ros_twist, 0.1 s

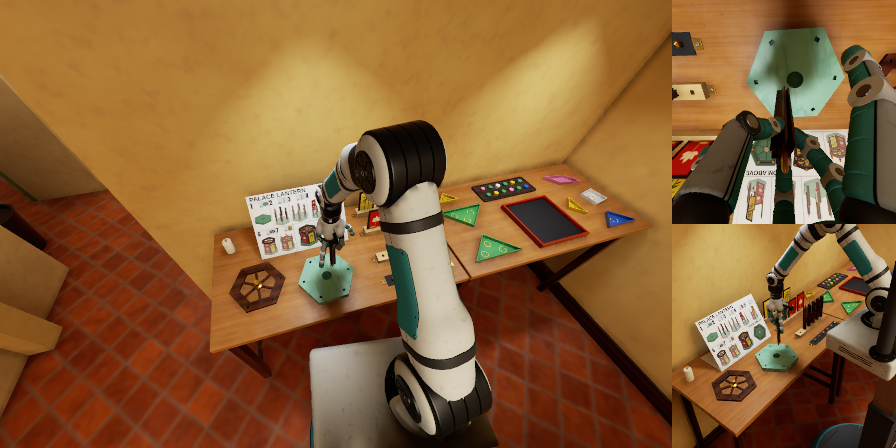R 555 123 1061, 0 -1 -100, 73 69 -1, 7, tips 0 -12 146, 89 -29 145, 7 9 146, -7 10 146, -89 -29 145. Base. Camera 19 178 1816, 64 -8 -76, -13 -99 0

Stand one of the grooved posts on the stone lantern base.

twist: {linear: {x: -0.033, y: 0.137, z: 0.005}, angular: {x: -0.01, y: -0.01, z: 1.31}}
gripper: {position: 0.000}
thumb: {thumb_x: 0.000, thumb_y: 0.000, thumb_z: 0.000}
index: {index_x: 0.000, index_y: 0.000, index_z: 0.000}
middle: {middle_x: 0.000, middle_y: 0.000, middle_z: 0.000}
ring: {ring_x: 0.000, ring_y: 0.000, ring_z: 0.000}
little: {little_x: 0.000, little_y: 0.000, little_z: 0.000}
cmd_vel: {linear: {x: 0.000, y: 0.000}, angular: {z: 0.00}}
